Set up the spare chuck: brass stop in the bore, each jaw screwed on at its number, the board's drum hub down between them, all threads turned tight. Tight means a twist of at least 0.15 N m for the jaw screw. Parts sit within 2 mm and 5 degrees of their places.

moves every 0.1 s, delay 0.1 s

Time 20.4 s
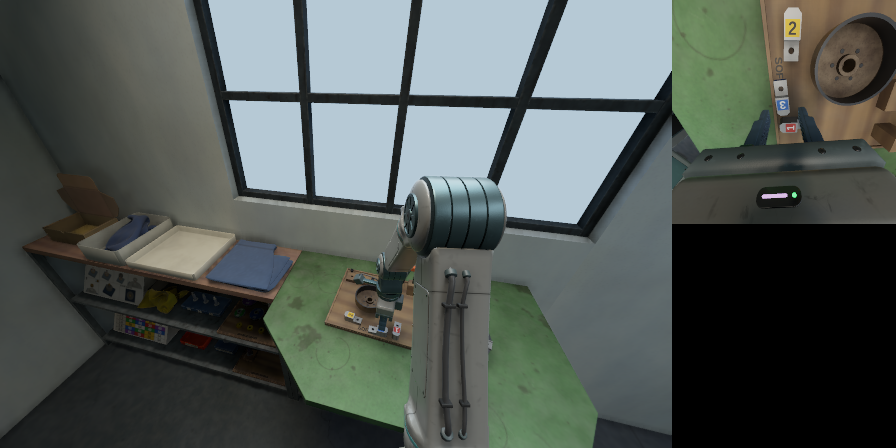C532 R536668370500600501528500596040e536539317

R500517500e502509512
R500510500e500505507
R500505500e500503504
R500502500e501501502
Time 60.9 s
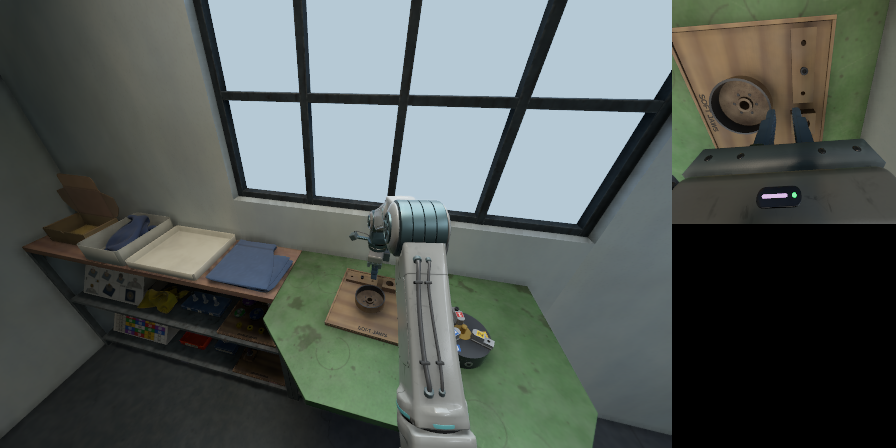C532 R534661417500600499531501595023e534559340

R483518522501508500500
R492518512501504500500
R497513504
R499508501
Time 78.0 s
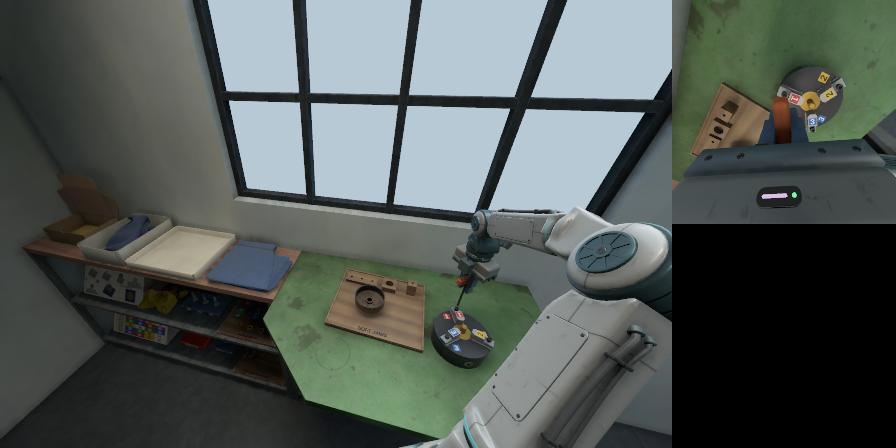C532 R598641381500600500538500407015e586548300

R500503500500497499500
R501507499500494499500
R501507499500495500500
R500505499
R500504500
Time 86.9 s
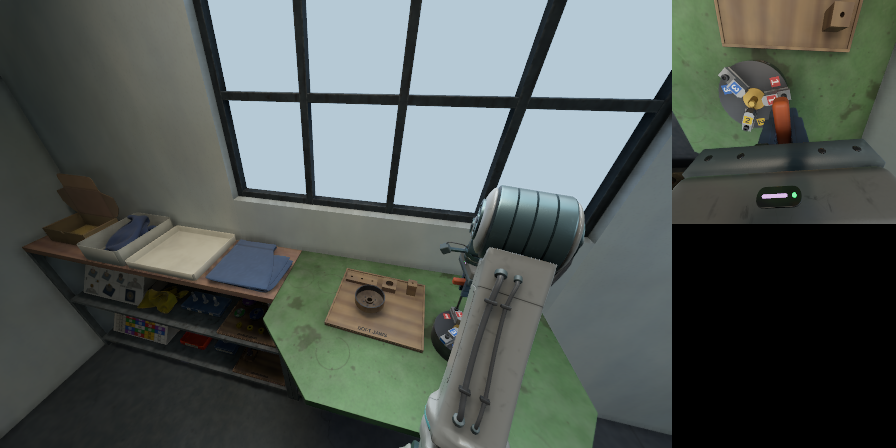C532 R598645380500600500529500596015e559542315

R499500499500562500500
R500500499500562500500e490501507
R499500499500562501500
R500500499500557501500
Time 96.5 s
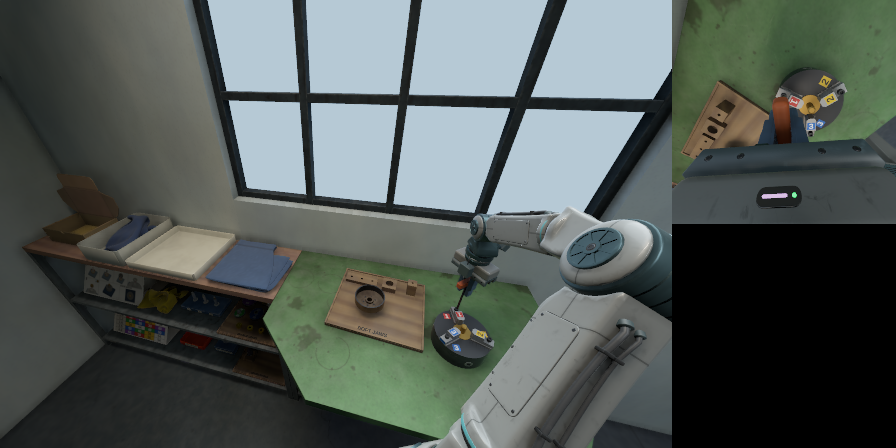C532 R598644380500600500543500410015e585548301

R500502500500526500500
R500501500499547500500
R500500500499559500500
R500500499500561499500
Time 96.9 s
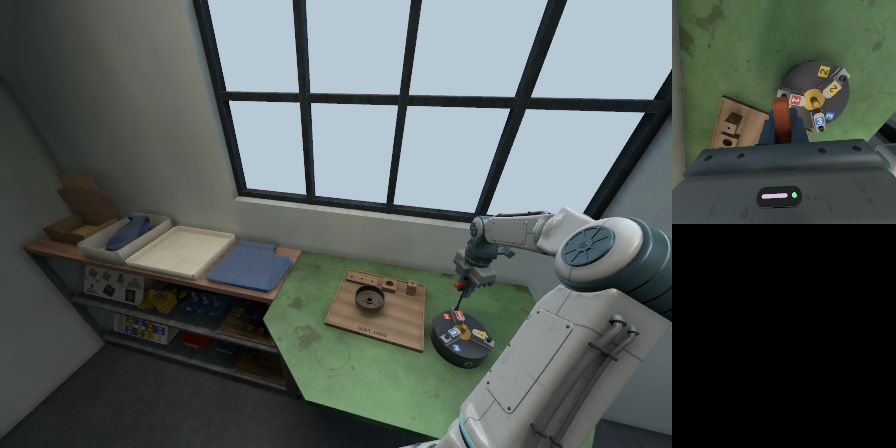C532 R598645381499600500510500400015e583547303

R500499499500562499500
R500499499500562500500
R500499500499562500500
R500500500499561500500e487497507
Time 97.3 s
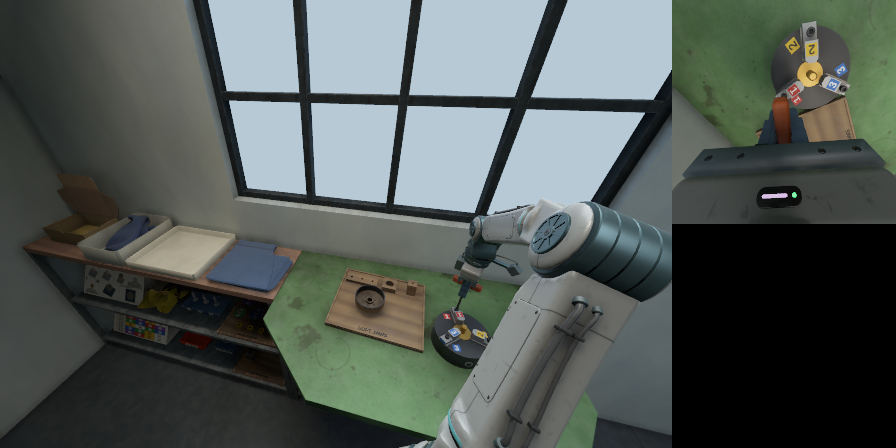C532 R598645380500600501429500429015e575544306

R500500499500561500500
R500500499500562500500
R500499499500562500500
R499499500499561500500
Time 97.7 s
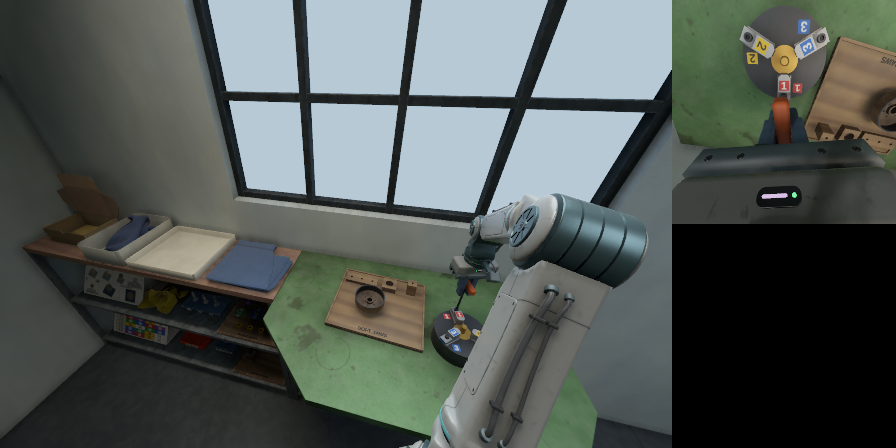C532 R598645380500600501400500510015e569542309

R500499499500561501500
R500499499500562501500
R499499499500562500500
R499500499499562500500e489500507
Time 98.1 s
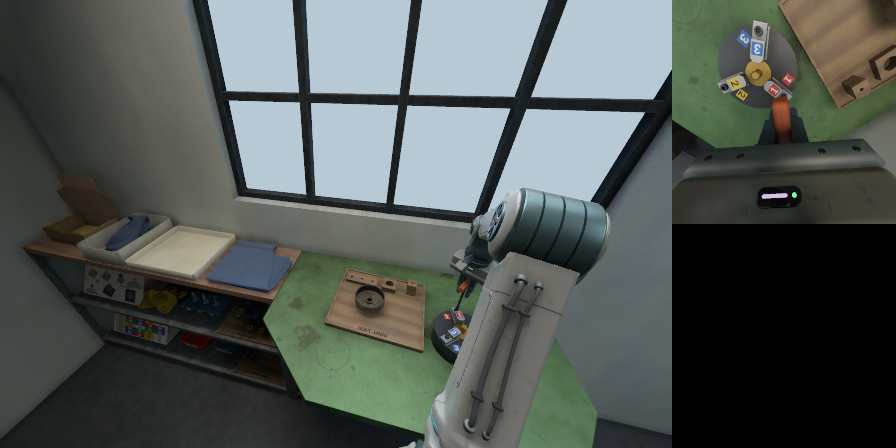C532 R598645380500600501444499583015e563542312

R500500499500561500500
R500500499500561501500
R500500499500562501500
R499500499500562500500
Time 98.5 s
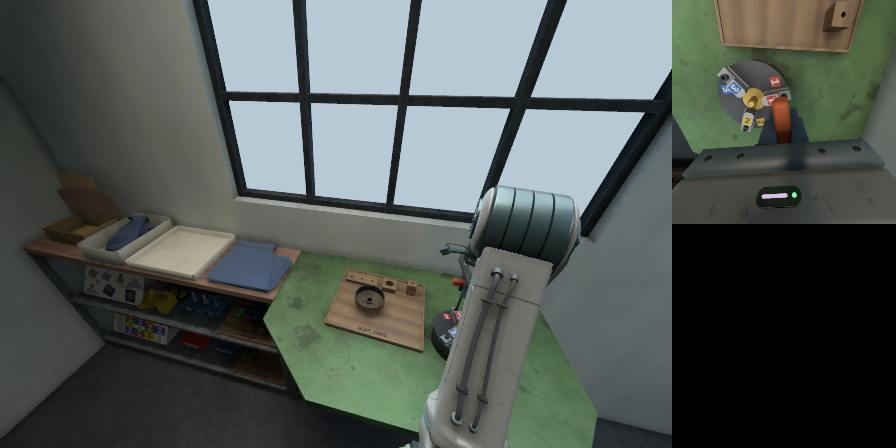C532 R598645380500600501529499596015e558542315

R499500499500561500500
R499500499500561501500
R500500499499562501500
R499500499499558501500
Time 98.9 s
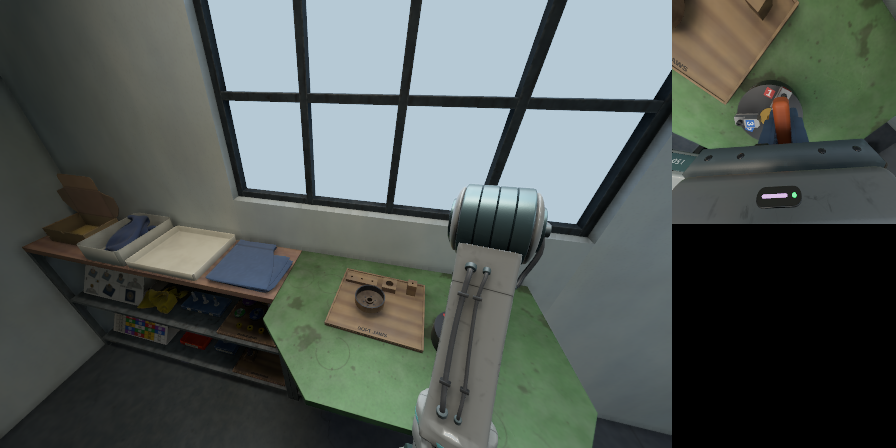C532 R598645380500600501592499538015e552542319

R499500499499537500500
hold
R500500499499502500500
hold
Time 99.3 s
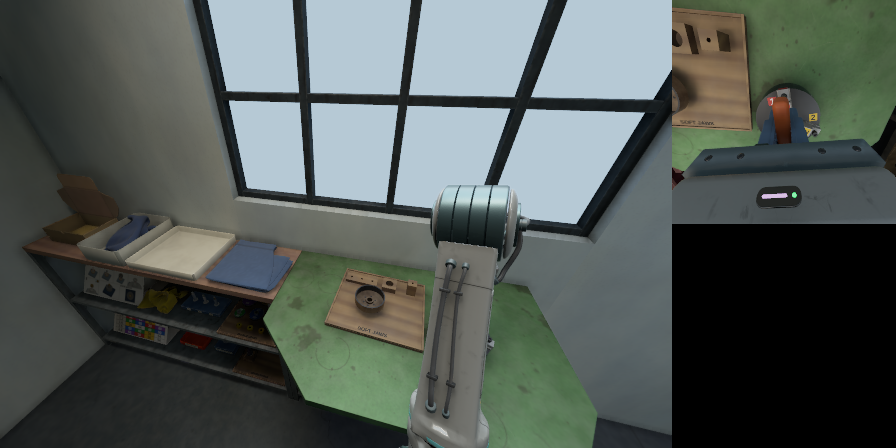C532 R598645380501600500599499484015e548543322

hold
R500496499500496500500
R500493499500489500500e505497493
R500493499499470500500e510496491
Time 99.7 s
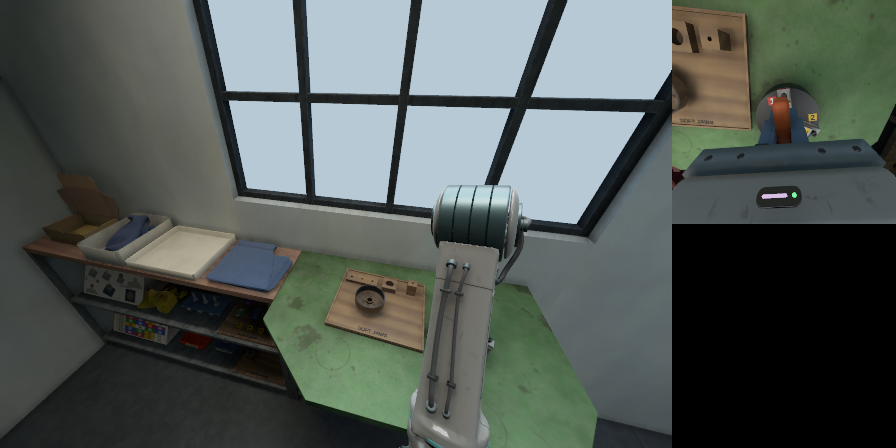C532 R598645380501600500599499488015e548543321

R500497500499451500500
R500499501500441500500
R500500500500440500500
R500500500500440500500
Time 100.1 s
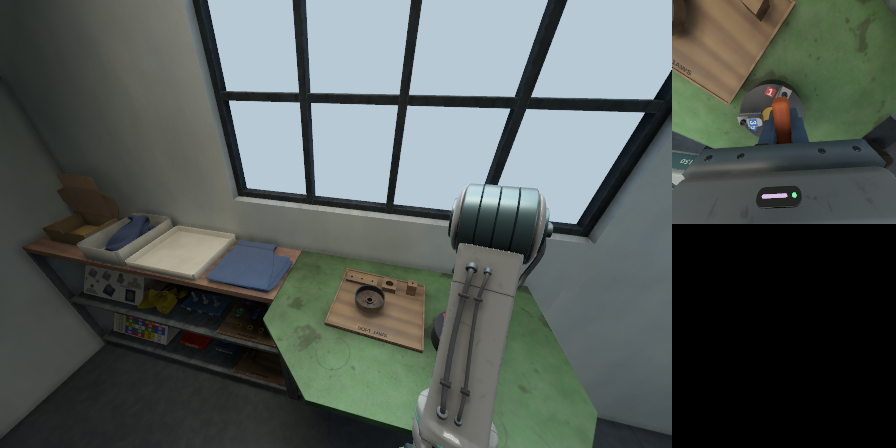C532 R598644380500600500584500554015e552542318

R500500500500439500500
R500500501500439500500
R500499500500439500500
R500500500499439500500
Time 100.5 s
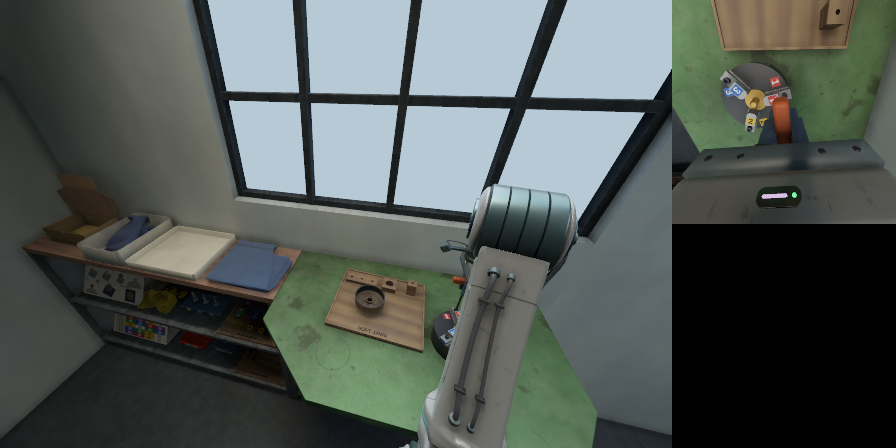C532 R598644380500600500513500599015e557541315

R500500500499439500500
R500500500500439500500e515501491
R500499500500439500500
R500500500500439500500
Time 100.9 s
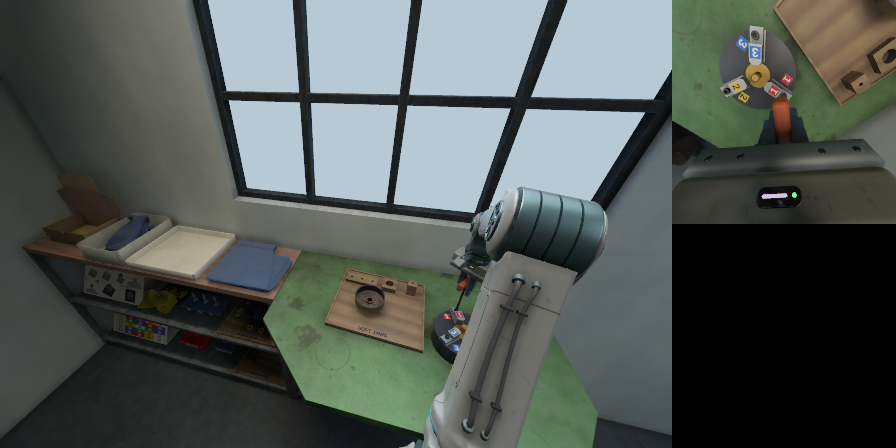C532 R598644380500600500432500574015e563541312

R500500501500439500500
R500500500500439500500
R500500499500439499500
R500500499500439499500e516503492
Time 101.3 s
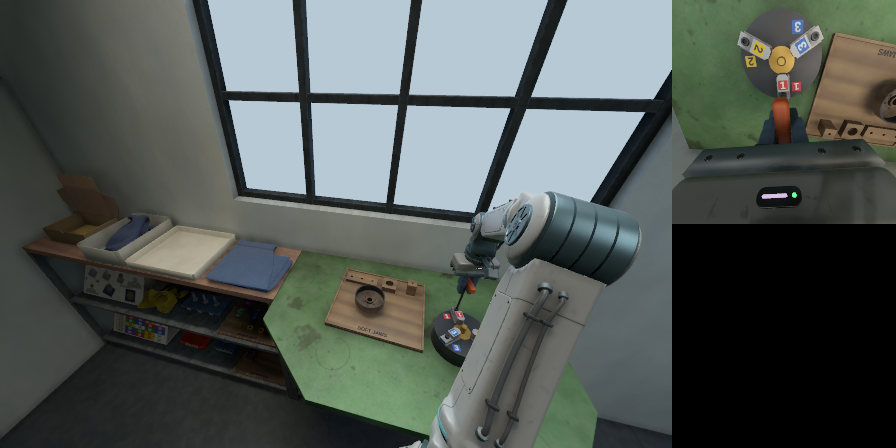C532 R598643380500600500400500495015e568542309

R500500500500439500500
R501500500500439500500
R500500500500439500500
R499500500500439499500
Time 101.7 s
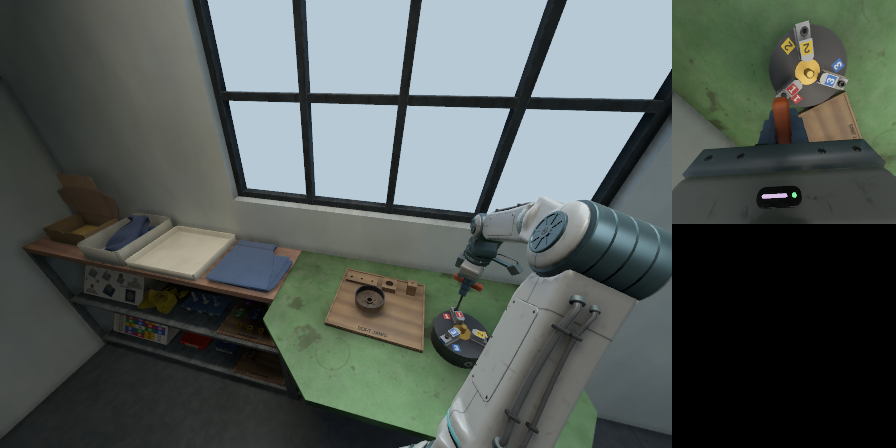C532 R598644380500600500440500420015e575543306

R500500500500439500500
R500500500500439500500e520509492
R501500500500443500500
R501500500500464500500
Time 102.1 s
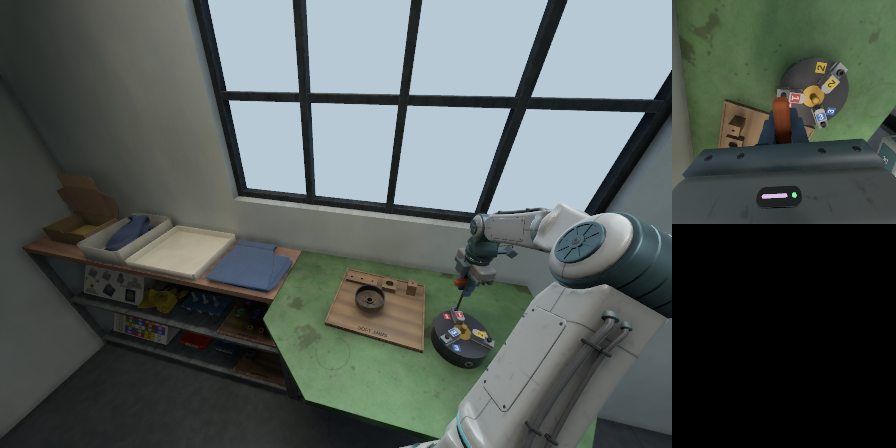C532 R598644380500600500522500403015e581546303

R500500500500486500500
hold
hold
R500501500500500500500
R500502500
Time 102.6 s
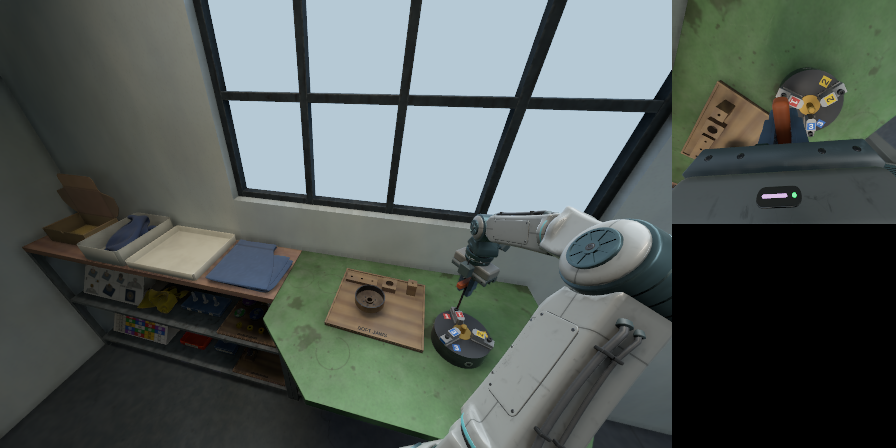C532 R598644380500600500543500410015e584547301

R500504500500501500500
R500504500500506500500
R500503500500526500500
R500501500499547500500
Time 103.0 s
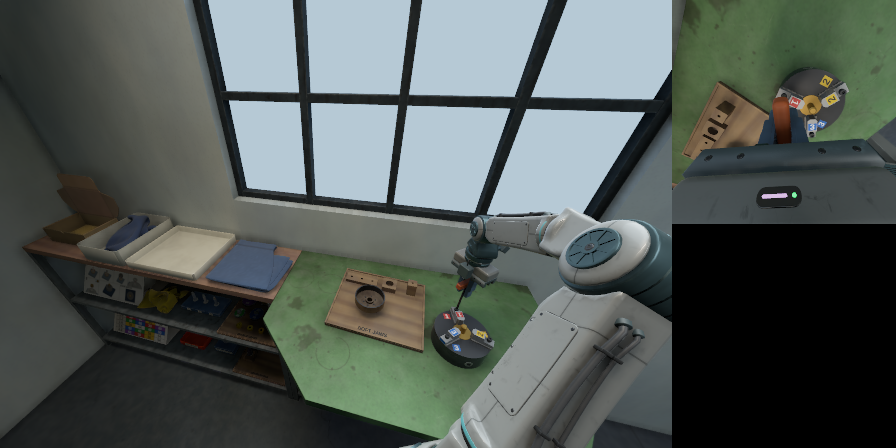C532 R598645380499600501540501408015e585548302

R499500499499559499500
R499499499499561499500
R500499499500561500500
R500499499500561501500
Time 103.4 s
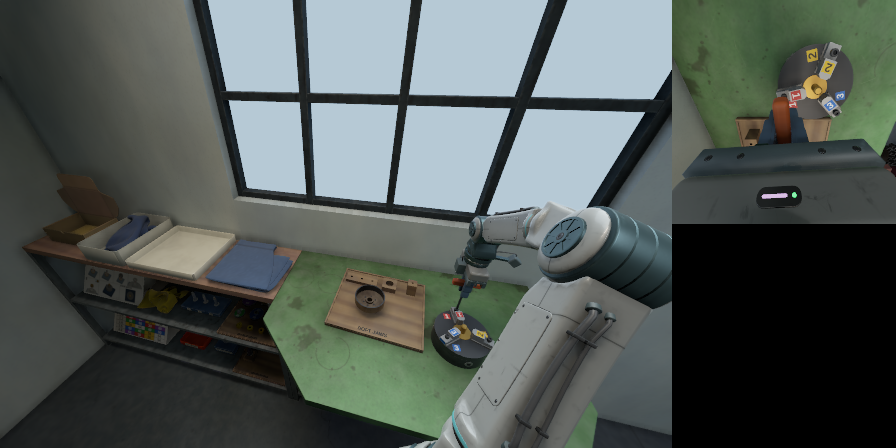C532 R598645380500600500477500403015e577545305

R500499499500561500500e487496507
R499499500499561500500
R499499500499561500500
R500499499500561501500
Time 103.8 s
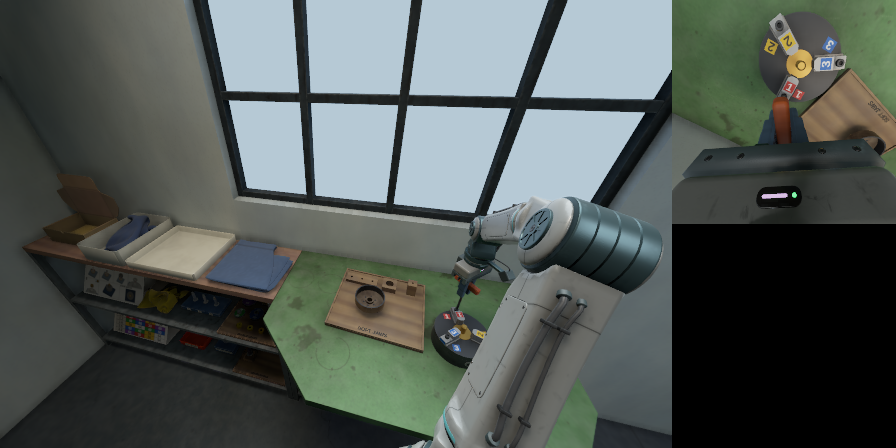C532 R598646380500600501406500465015e572543308

R500499499500562500500
R500499499500562501500
R499500500499561500500
R499500499500561500500
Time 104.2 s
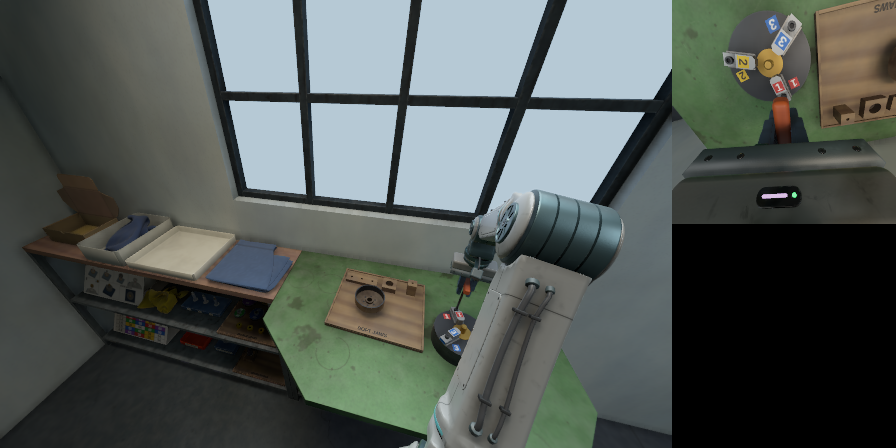C532 R598646380500600500414500551015e565542311

R499500499500561500500
R500500499500561501500e491500506
R500500499500561501500
R500500499500562501500
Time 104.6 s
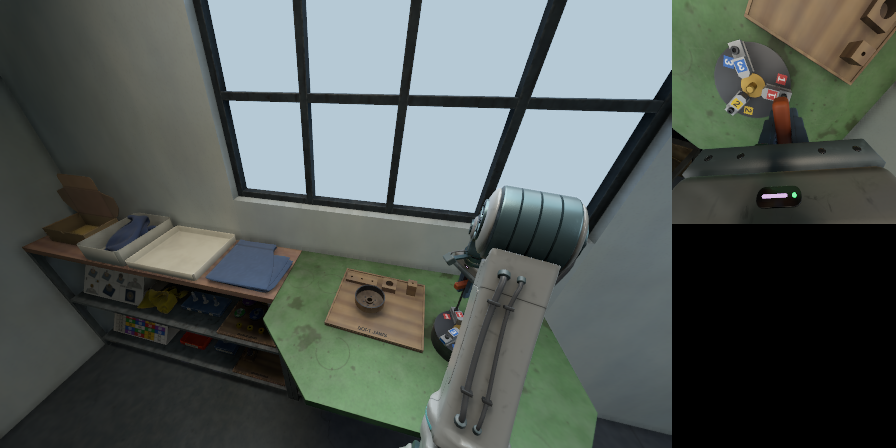C532 R598646380501600500483500599015e560542314

R499500499500562501500
R499500499499559501500
R499500499499550500500
R499500499500539500500
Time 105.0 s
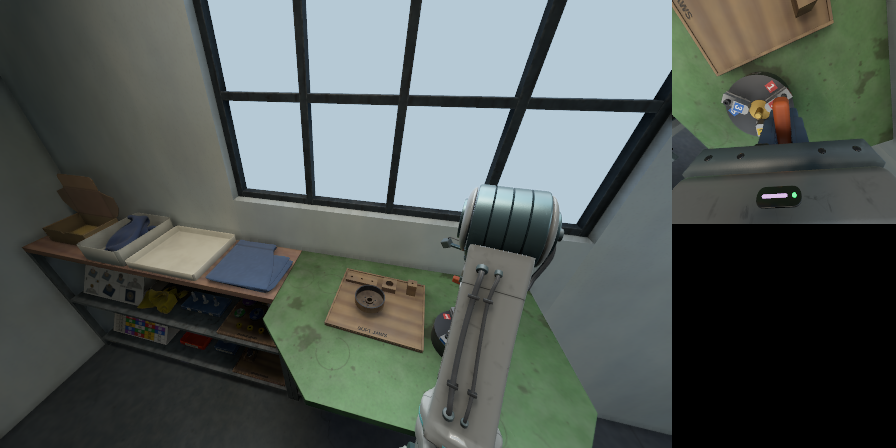C532 R598646380500600500565500576015e555542317

R500500499500522500500
R500500499500509501500
hold
hold
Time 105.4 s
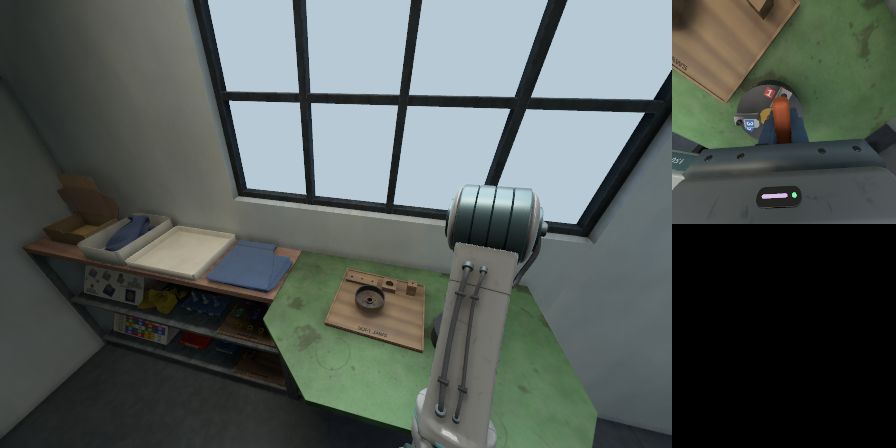C532 R598646380500600500587500549015e552542319

R499499499499496500500
R500496499499491500500
R500488498500490500500
R501480497500488500500
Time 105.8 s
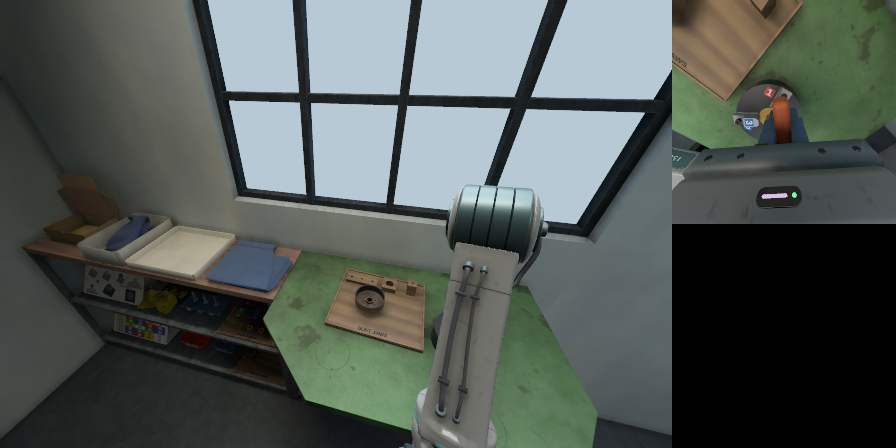C532 R598645380501600500585500553015e552542319

R502478495500474500500
R504481492500458500500
R506487488500447500500
R506492487499443500500
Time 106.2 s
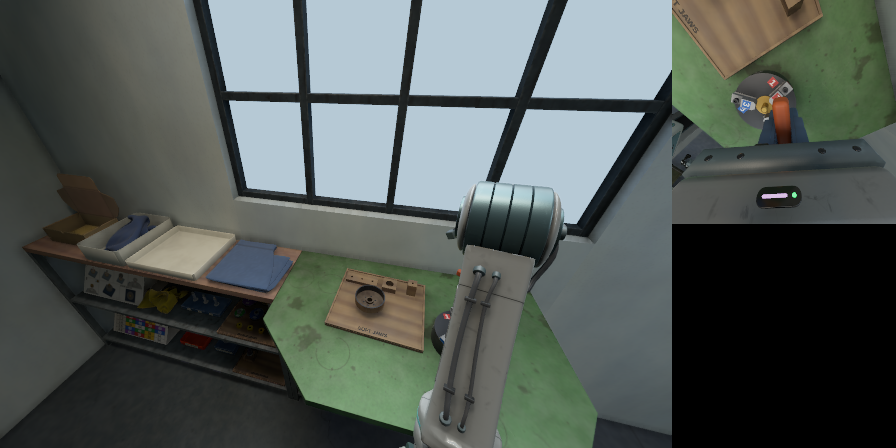C532 R599637378500600500560500580015e553539313

R505495488499442500500e512496485
R505497489499442500500e512496485
R506498488500442500500
R506499488500442500500
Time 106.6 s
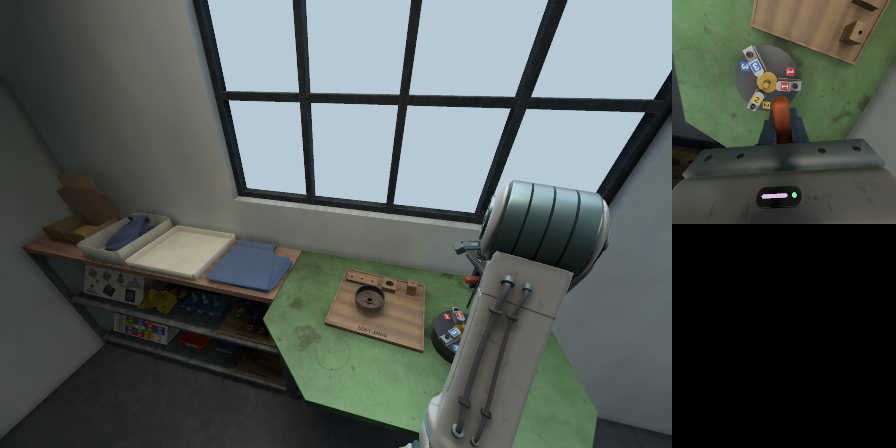C532 R601635373500600500482500598015e558537307

R506499488500442500500
R506499488500442499500
R505498488500442499500
R505498488499442500500
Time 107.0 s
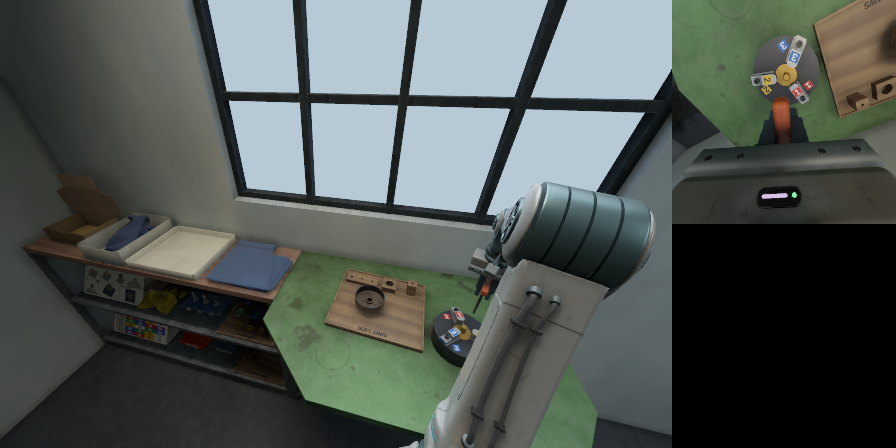C532 R603635368500600500415500553015e561536302

R506499488499442500500
R506499488500442500500
R506499488500442500500e509499485
R506498488500442499500e509499485
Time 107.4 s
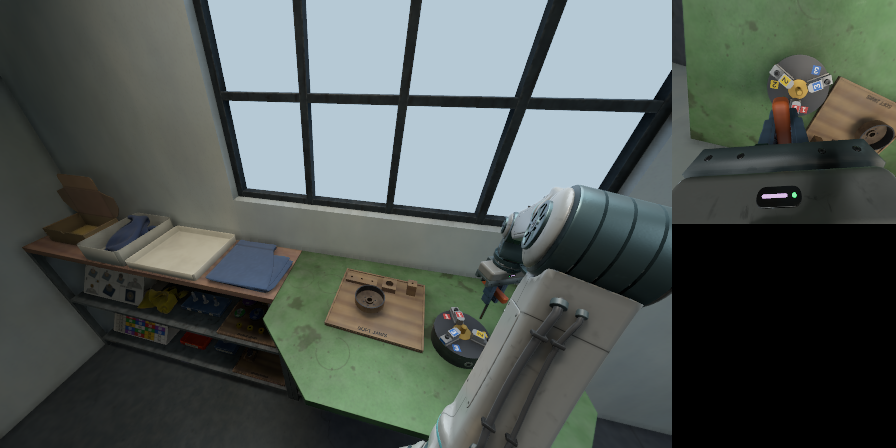C532 R606634363500600500404500473015e564535297

R506499488500442500500
R505500488500442500500
R505503488500442500500
R506505489500445499500
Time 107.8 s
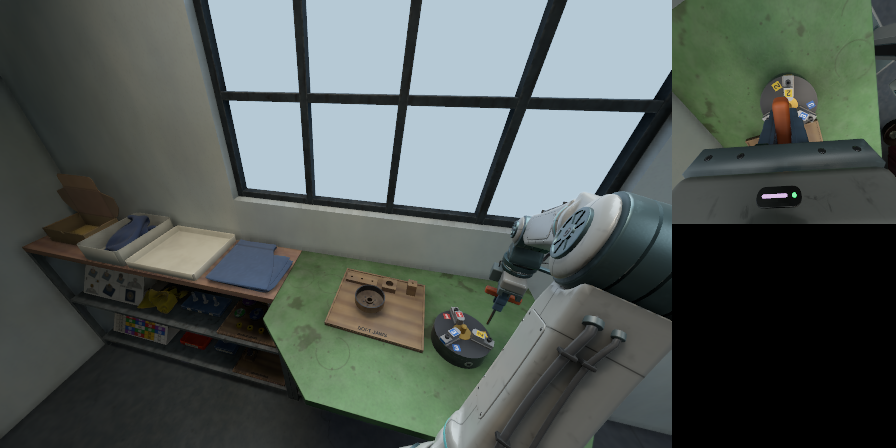C532 R608634358500600500455500411015e567534291

R505508491500454499500
R503511493500464500500
R502511496500478500500
R501510498500490500500
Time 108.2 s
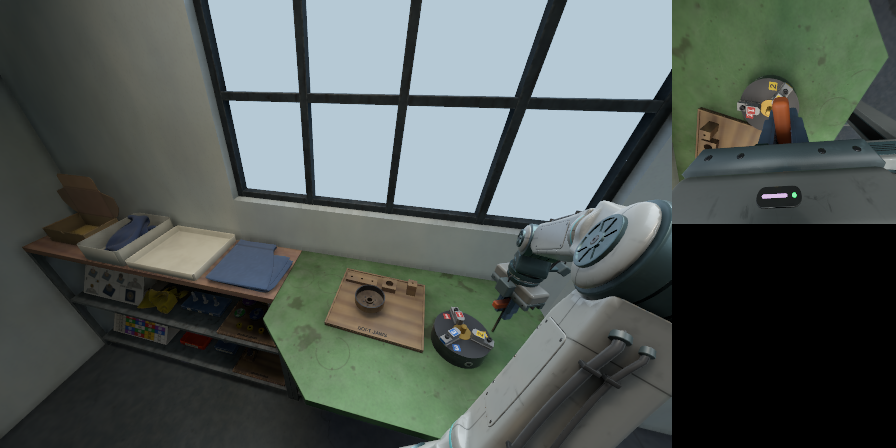C532 R610637354500600500520500402015e571535288

R500507499
R500505500
R500502500500500500500
hold
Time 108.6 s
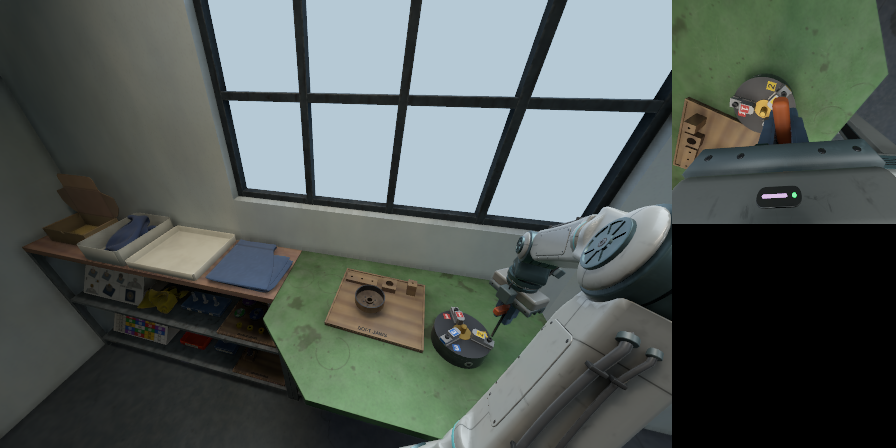C532 R610640354500600500529500404015e573536288

hold
R500504500
R500509501500501500500
R500509501
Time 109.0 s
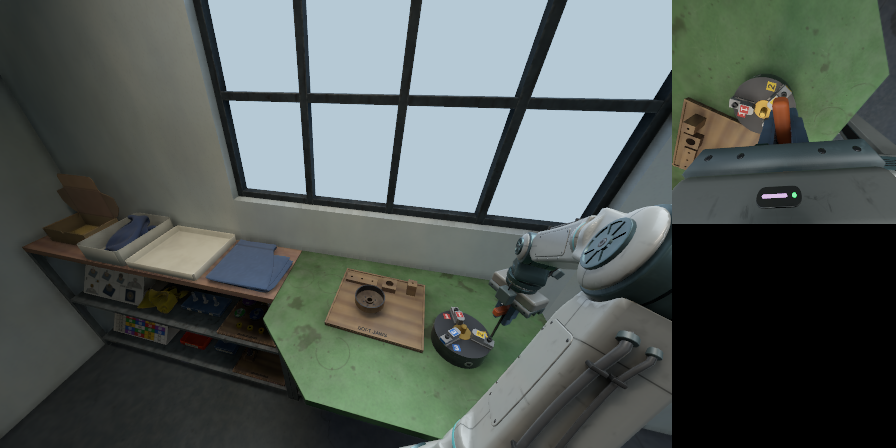C532 R610641354500600500529500404015e573536288

R500506500
R500504499500501500500
R500504500500502500500
hold
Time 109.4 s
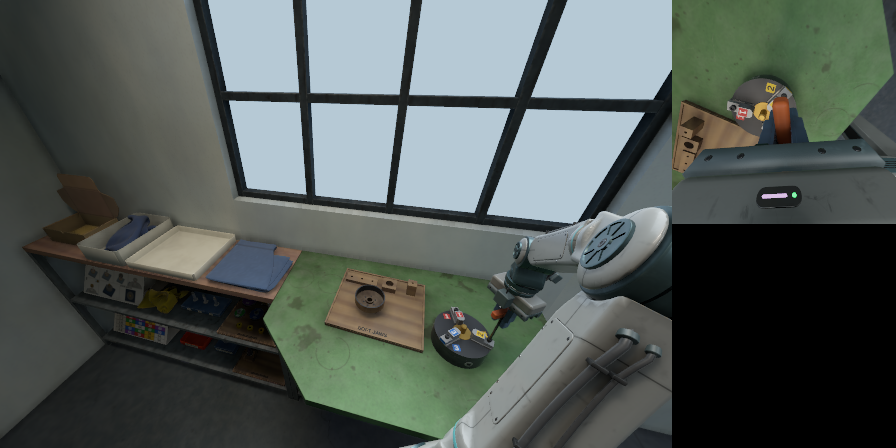C532 R610644354500600500528500404015e574537289

hold
hold
R500500500500524500500
R500500500500549500500
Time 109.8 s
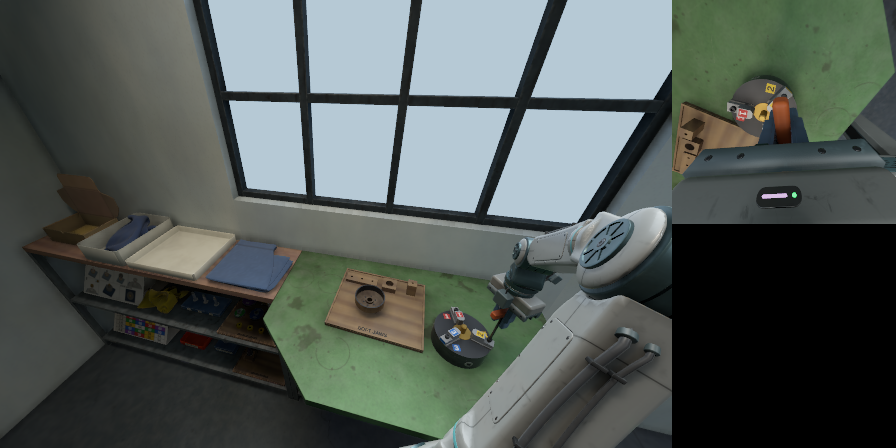C532 R610645354500600500524500403015e574537290

R500500500500561500500
R500500500500561500500
R500500500500562500500
R500500500500562500500e492499507
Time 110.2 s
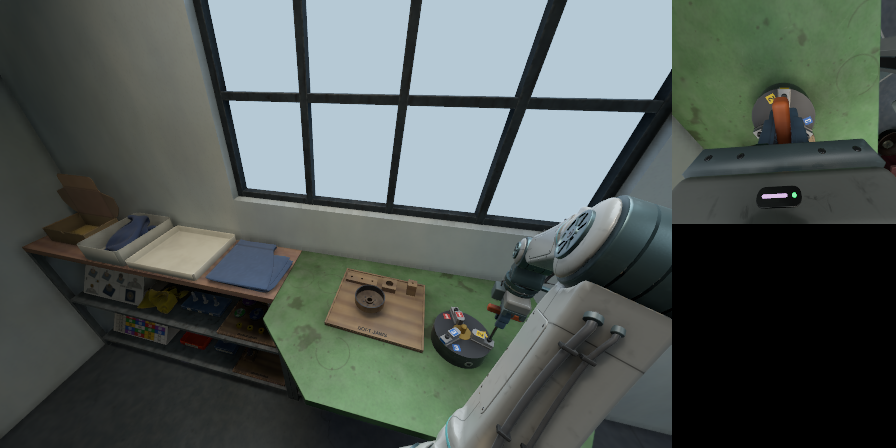C532 R610645354500600500443500418015e570536293

R500500500500561500500
R500500500501561500500
R500500500500562500500
R500500500500562500500
